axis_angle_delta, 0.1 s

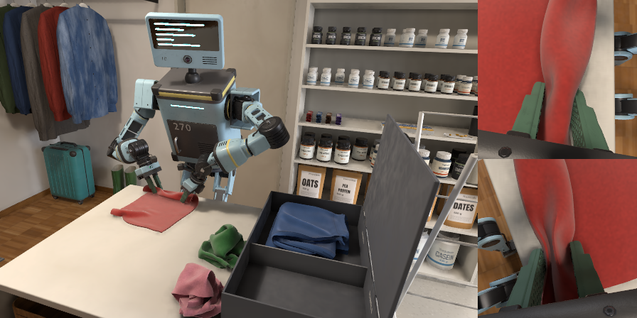R 325 -74 822, 10 48 -87, 98 -18 2, 28. L 351 85 821, -9 -49 -87, -99 16 1, 28. Base. Camera 1453 667 1467, -90 -28 -35, -31 95 4

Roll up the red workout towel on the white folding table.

right position: -0.1 0.0 -0.1; rotation: 0.28 0.68 -0.68 0.1; gripper: 2.7
left position: -0.1 0.0 0.0; rotation: 0.07 1.00 -0.05 0.4; gripper: 2.6
base: 0.0 0.0 0.0
